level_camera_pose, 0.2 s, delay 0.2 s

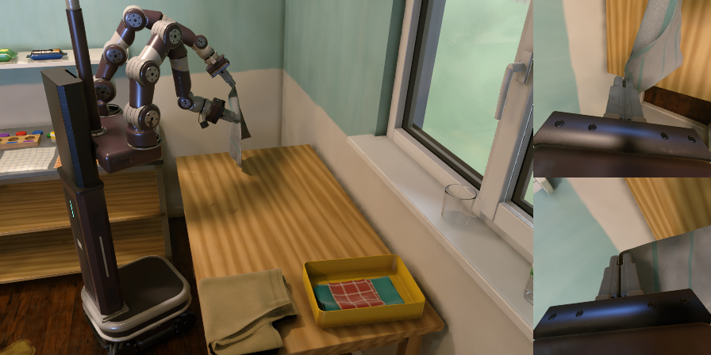R -114 748 1835, 89 42 16, -45 84 29, 6. L -146 663 2045, 61 79 2, -79 61 -5, 3. Base. Camera 1074, 1 49 87, 100 -1 0
R471687709589542516455584529006 L464666761561579502421561495003 B500500500

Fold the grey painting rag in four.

R471684705588546511454588506007 L462675762560580496421561504004
